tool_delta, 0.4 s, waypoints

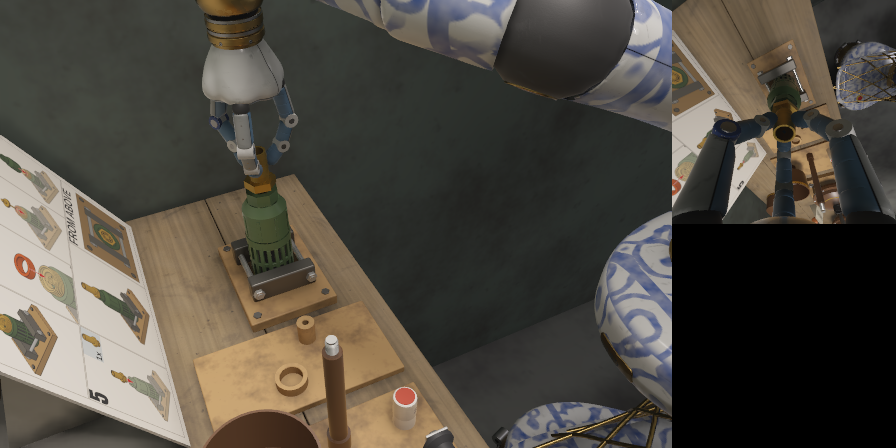R -115 377 597, 0 100 1, 86 0 -51, 18, tips 0 -17 146, 16 8 146, -14 8 146. Base. Camera 580, -3 63 78, 100 5 0

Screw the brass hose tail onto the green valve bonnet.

R500500501500500508502t500499500i501501500m499501500 B500500500
